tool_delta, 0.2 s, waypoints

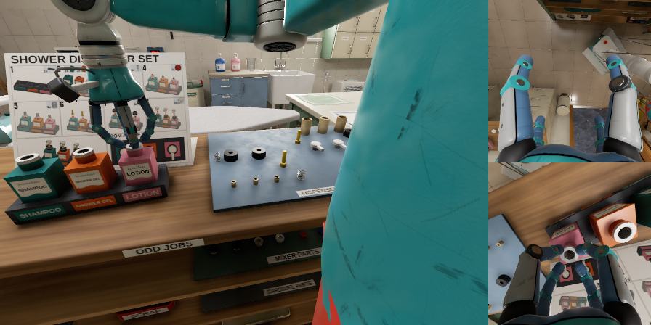R -218 154 345, 0 100 1, -60 0 80, 29, tips 0 -21 123, 21 0 123, 0 21 123, -21 0 123. L -456 -43 -141, 0 100 0, 53 0 85, 126, tips 0 73 123, 73 0 123, 0 -73 123, -73 0 123. Base. Head -58 31. Camera 279, 0 52 86, 100 0 0

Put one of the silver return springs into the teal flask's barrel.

R496498482500500500501t500499500i500500500m500501500r500500501 L500500500 B500500500
